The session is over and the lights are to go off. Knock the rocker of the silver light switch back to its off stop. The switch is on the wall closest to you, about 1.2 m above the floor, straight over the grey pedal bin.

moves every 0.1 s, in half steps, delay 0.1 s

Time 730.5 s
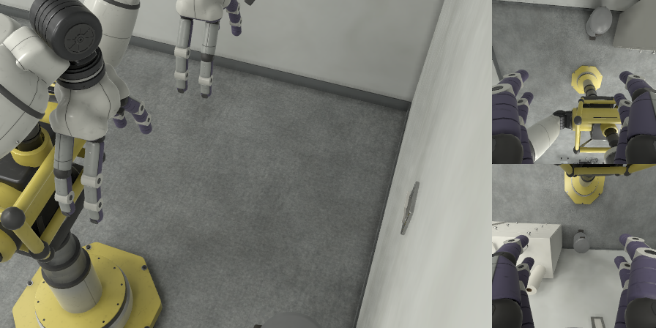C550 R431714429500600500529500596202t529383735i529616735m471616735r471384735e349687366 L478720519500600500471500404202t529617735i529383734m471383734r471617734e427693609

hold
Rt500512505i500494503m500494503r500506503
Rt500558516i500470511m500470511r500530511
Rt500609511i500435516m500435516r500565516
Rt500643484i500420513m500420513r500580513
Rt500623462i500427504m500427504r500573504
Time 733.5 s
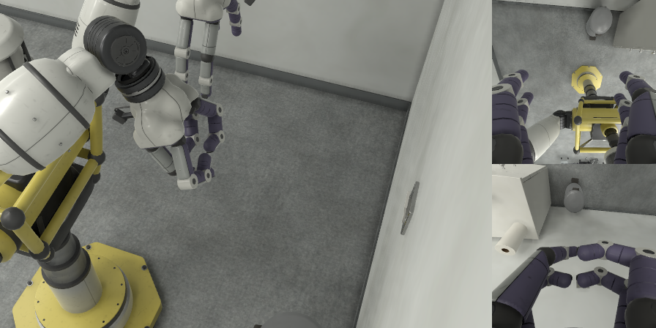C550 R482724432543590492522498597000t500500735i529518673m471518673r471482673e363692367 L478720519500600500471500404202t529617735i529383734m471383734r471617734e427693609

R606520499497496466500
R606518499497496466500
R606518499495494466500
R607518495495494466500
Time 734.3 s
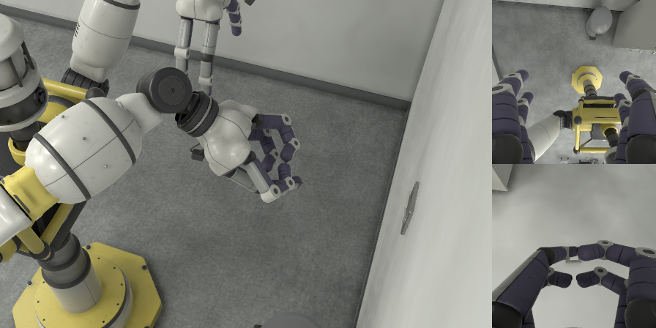C550 R527731431576565490515498599000t500500735i529518673m471518673r471482673e375699364 L478720519500600500471500404202t529617735i529383734m471383734r471617734e427693609

R606518489495494466500
R605518485495494466500e531520500
R607514484495494466500e540528498
R599514484496494468500e554544483
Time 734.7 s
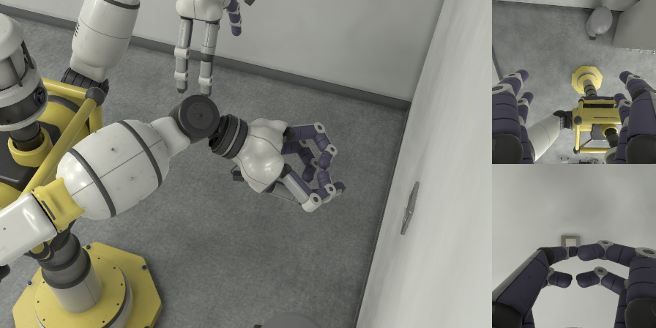C550 R550734429588547490512499599000t500500735i529518673m471518673r471482673e383702365 L478720519500600500471500404202t529617735i529383734m471383734r471617734e427693609

R585514485496496472500e558554472
R567510486497496476500e554558466
R549504492498496480500e546558466
R529500494499498486500e531544473
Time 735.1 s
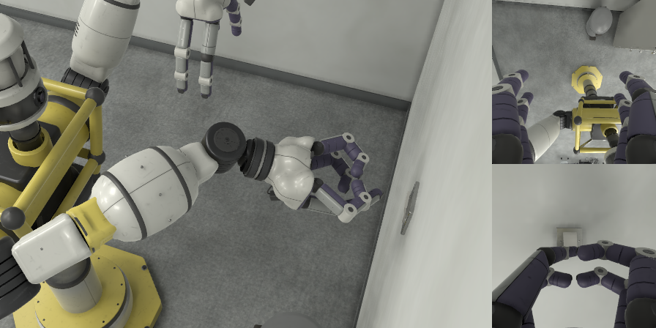C550 R568736426594532491509500600000t500500735i529518673m471518673r471482673e394712362 L478720519500600500471500404202t529617735i529383734m471383734r471617734e427692609

R513502495
R504498499
hold
hold
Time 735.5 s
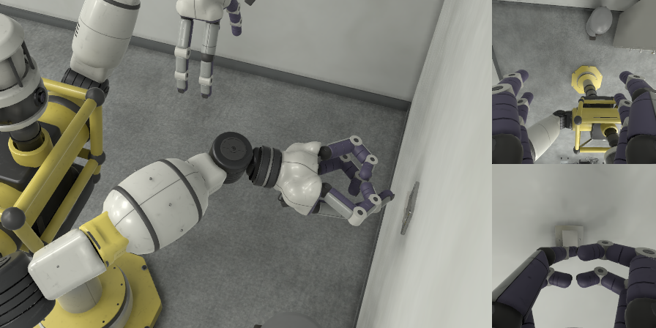C550 R572735425596526492508500600000t500500735i529518673m471518673r471482673e398718359 L478719519500600500471500404202t529617735i529383734m471383734r471617734e427693609

R500502500
R500500500
R502502500e507510494
R508506498e512518489
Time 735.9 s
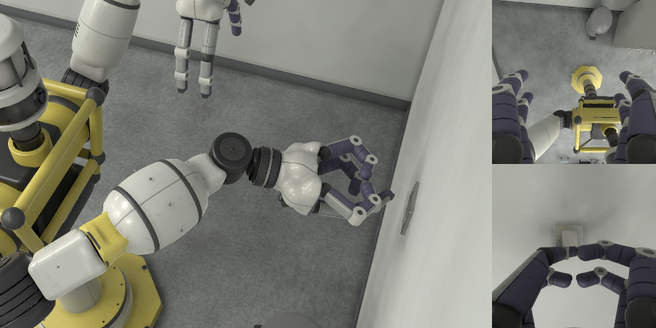C550 R572736425596526492508500600000t500500735i529518673m471518673r471482673e398718358 L478720519500600500471500404202t529617735i529383734m471383734r471617734e427693609

R511508496e518524488
R509504496e516522489
R508504498
R510506498
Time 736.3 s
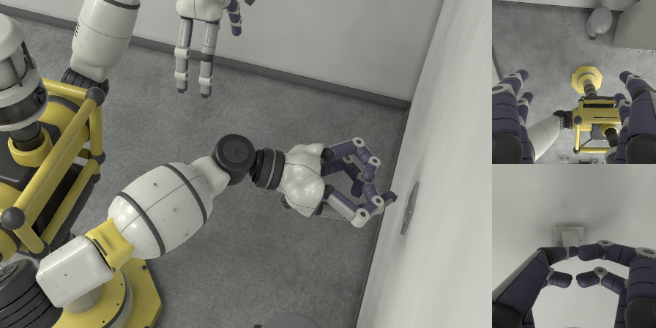C550 R573737424596526492508500600000t500500735i529518673m471518673r471482673e401722357 L478720519500600500471500404202t529617735i529383734m471383734r471617734e427693609

R510506498
R510504498
R509500496
R511500496
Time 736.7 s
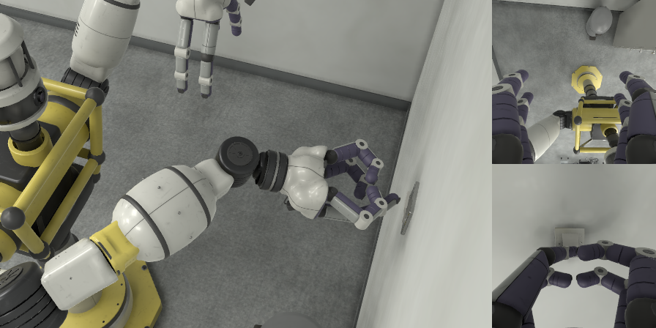C550 R575738424596526492508500600000t500500735i529518673m471518673r471482673e403723357 L478720519500600500471500404202t529617735i529383734m471383734r471617734e427693609

R509500496
R510500498
R510500498
R509500496
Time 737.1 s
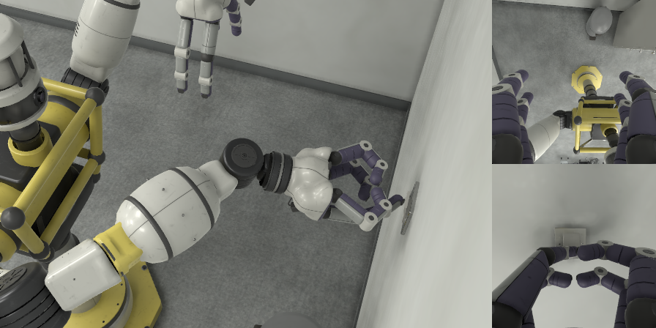C550 R577738423596526492508500600000t500500735i529518673m471518673r471482673e404724357 L478720519500600500471500404202t529617735i529383734m471383734r471617734e427693609

R511500494
R513500493
R515500495t499497502
R502502500t499495502
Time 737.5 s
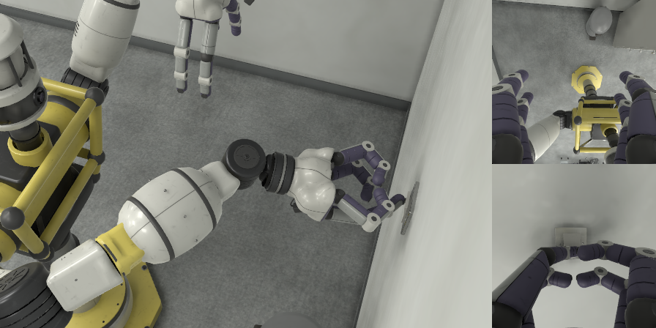C550 R578738423596526492508500600000t501504733i529518673m471518673r471482673e405725357 L477719519500600500471500404202t529617735i529383734m471383734r471617734e427693609

Rt499494503
Rt500494503
R502500498
Rt500496502
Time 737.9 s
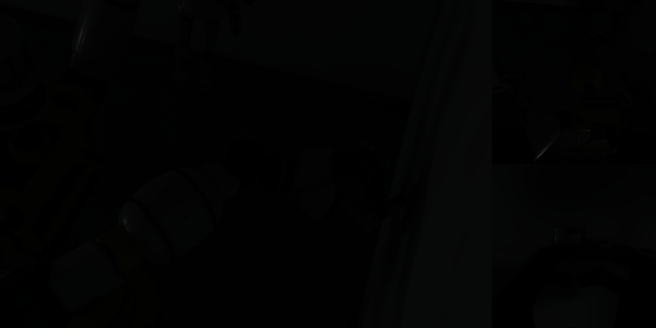C550 R578738423596526492508500600000t500501735i529518673m471518673r471482673e405725357 L478720519500600500471500404202t529617735i529383734m471383734r471617734e427693609

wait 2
R490502502
R467502509t499496501
R437500519t500499500e489514464
R411496524t500502499e494538442
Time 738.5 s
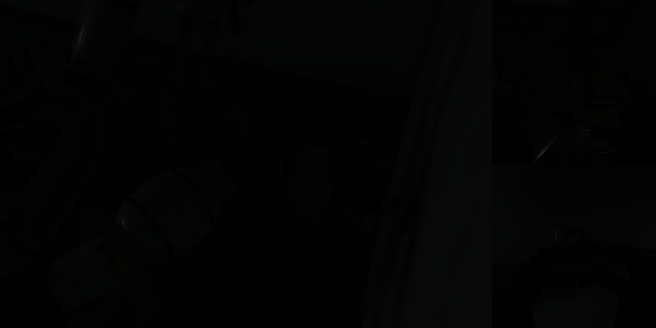C550 R576738424596526492508500600000t500497736i529518673m471518673r471482673e404724356 L478720519500600500471500404202t529617735i529383734m471383734r471617734e427693609

R396496521t500503499e495548434
R389494516e492544438
R395492513e486530450
R408494509e477508466
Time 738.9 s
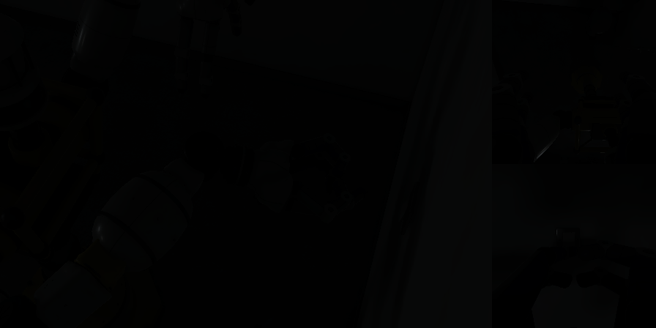C550 R555737428596525492508500600000t500499735i529518673m471518673r471482673e401732343 L478720519500600500471500404202t529617735i529383734m471383734r471617734e427693609

R430496506e475494479
R452498506e482490489
R472500504
hold
